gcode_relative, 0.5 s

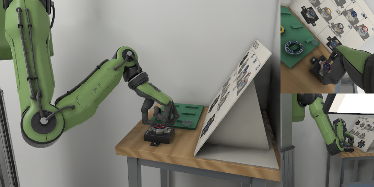R 377 -330 32, -10 -13 -99, 81 -59 0, 17, tips 18 25 107, 17 68 108, 6 45 64, -10 42 58. Base. Camera 58 -939 331, 38 89 -27, 92 -40 -3

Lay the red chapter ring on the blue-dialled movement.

G91 G1 X0.0 Y0.0 Z0.0 A0.0 B0.0 C0.0 S22.3
M100 (thumb) -0.1 -6.3 1.4
M100 (index) -0.8 8.7 2.6
M100 (middle) 0.0 -0.5 2.0
M100 (ring) 0.0 0.3 1.4
